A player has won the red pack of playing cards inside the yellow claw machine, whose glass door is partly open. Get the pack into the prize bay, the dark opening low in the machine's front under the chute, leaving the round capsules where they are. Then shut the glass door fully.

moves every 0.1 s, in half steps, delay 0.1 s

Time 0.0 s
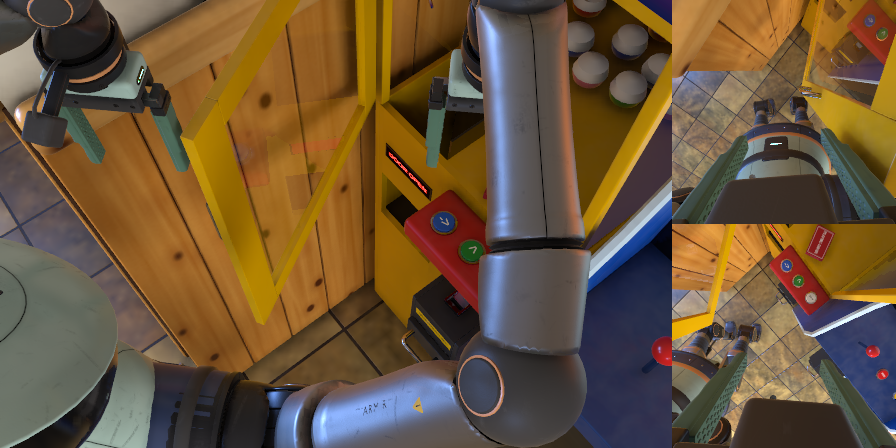C561 R530654345500600501599500485080e527623279 L445651346500600499599500485080e380615327

hold
R508512499504498500500
R522532499512494501500e539532477
R538556503520492501500
R547574510528492500500
R548588520533494494500
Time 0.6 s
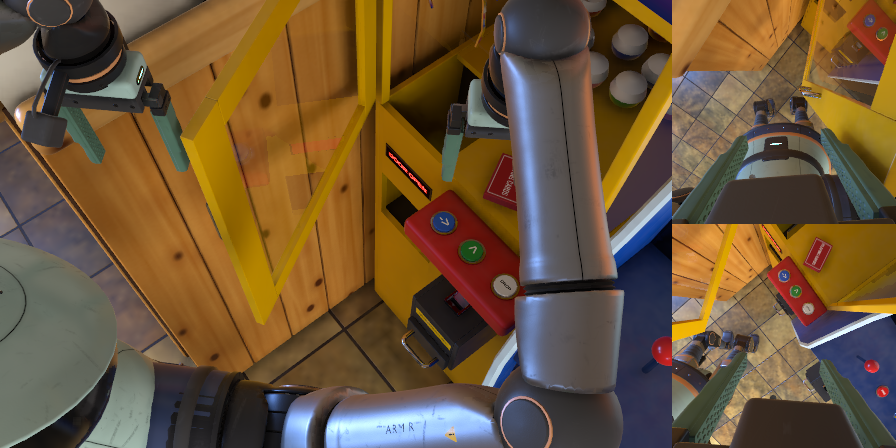C561 R536663345500599511599501490080e535630274 L445651346500600499599500485080e380615327

R545594530533498490500
R538592537534502488500
R533592544534504488500e541596475
R526590550532506488500e527580479
R522590553532510488500e512552481
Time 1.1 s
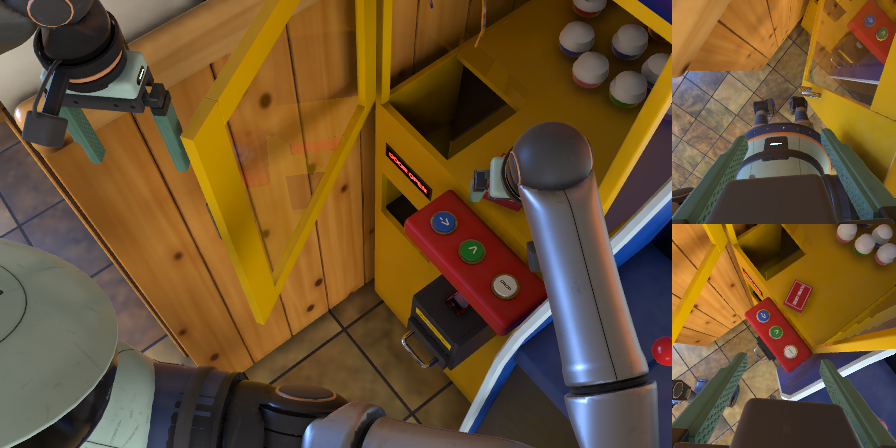C561 R547688355508590542599496489080e550655263 L445651346500600499599500485080e380615327

R519590557532512490500e504526484
R519588557529512494500
R521586555526512499500
R521588557526512501500
R521588557524512503500
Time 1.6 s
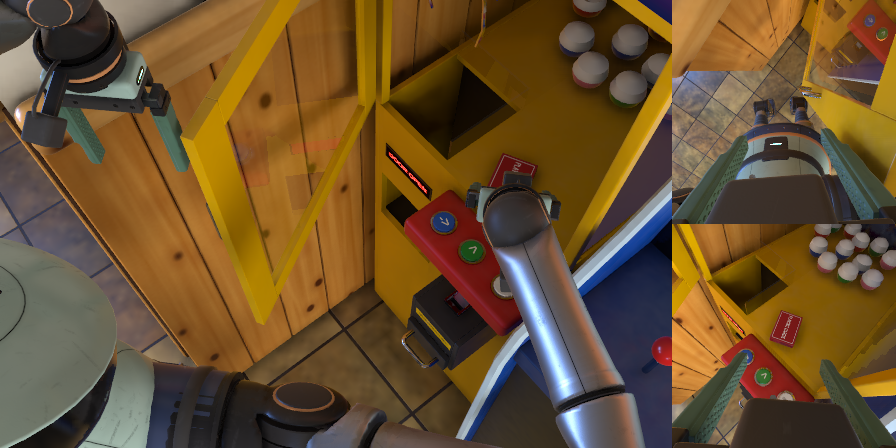C561 R552712371518575564597495478080e552664262 L445651346500600499599500485080e380615327

R523588557521512507500
R529586558517514506500
R533584559514516504500
R533582559508518499500
R533576559505520495500
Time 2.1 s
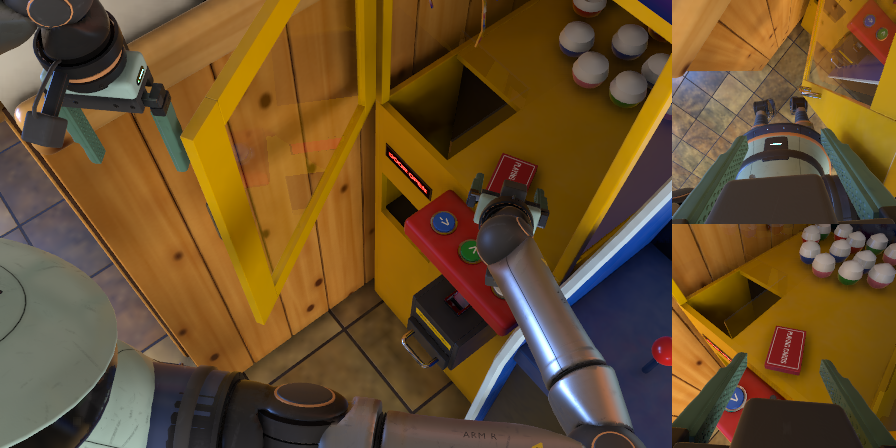C561 R557735388523564573594504467080e557679273 L445651346500600499599500485080e379615327

R530562548501520492500
R524546535499518492500
R518524518499512494500
R509510505
hold
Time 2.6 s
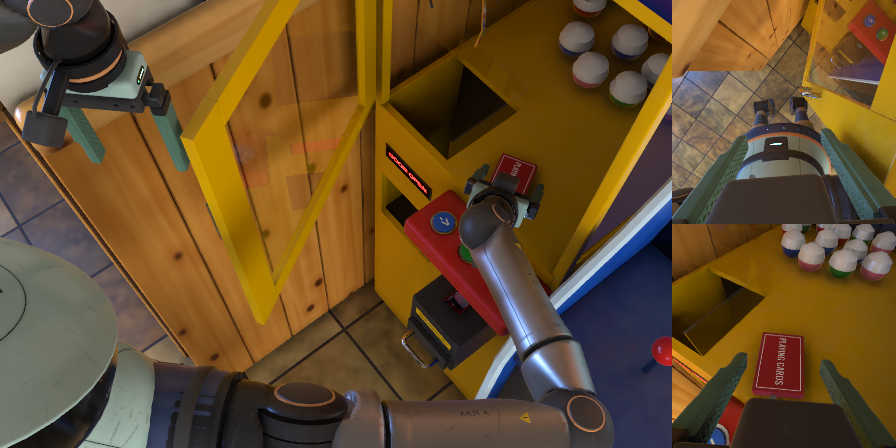C561 R562746398535562571590500455080e556698287 L445651346500600499599500485080e379615327

hold
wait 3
R502500498
hold
hold
R500504500
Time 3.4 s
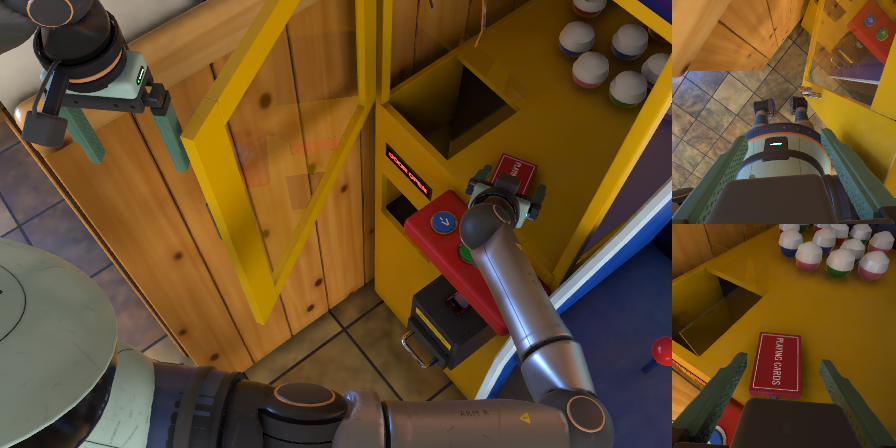C561 R563747398536562570589500455080e556698287 L445651346500600499599500485080e380615327

R501514504
R501526510
R499534512
R499534512
R499532512
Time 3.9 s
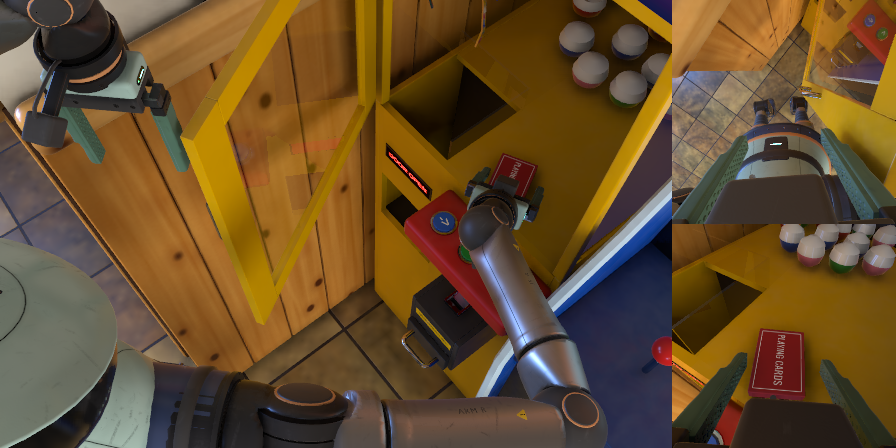C561 R563751400536562570589500455080e555701288 L445651346500600499599500485080e380615327

R501524510500500500460
R501514506500500500460
R501506504500500500460
R502502502500500500460
R500500500500500500490
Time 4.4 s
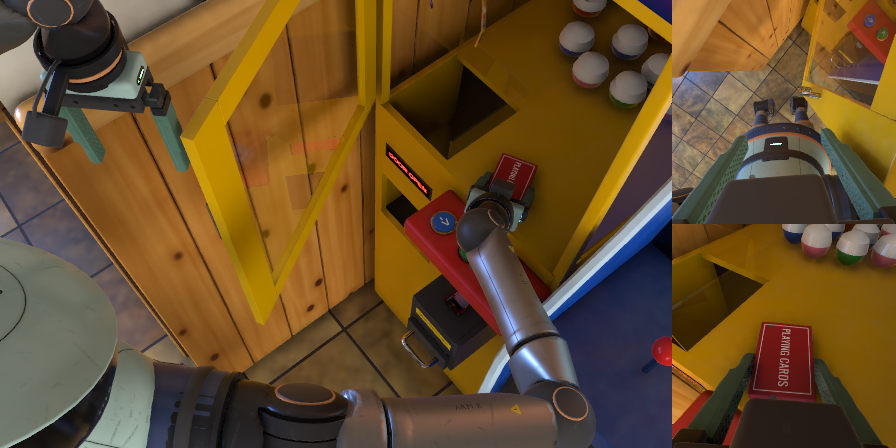C561 R563757402535562570589500455063e553705291 L445651346500600499599500485080e380615327

R500500500500500500490
R500500500500500500490
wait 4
R500500502
hold
hold
hold
R493480493502500500500 L500500500501500492460
R486460484504498499500 L500500498502502484460
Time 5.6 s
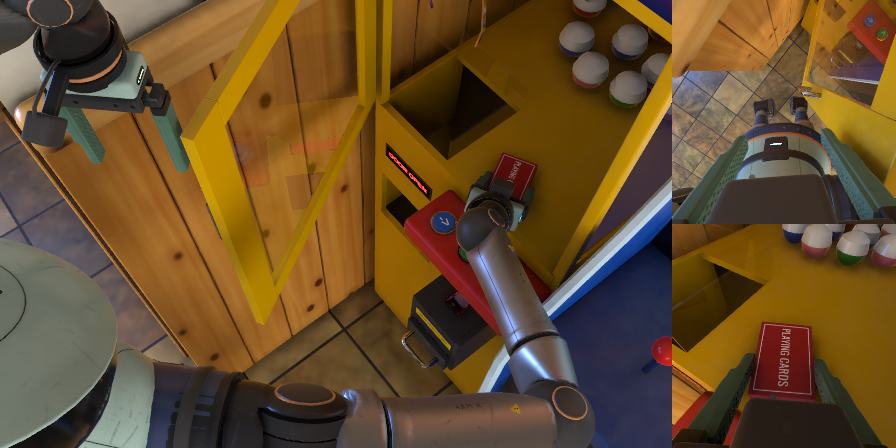C561 R563757402535562570589500455063e553705291 L445652346501600499599499485080e380615327

R470452466511496493500 L497498496503504478460e448500510
R450458451517494490500 L499498496503504476460e441508519
R430474449524492487500 L500498498503502474460e438512525
R417490455528490485500 L500498500503502472460e440514525
R407504466528490487500 L498496498503504474460
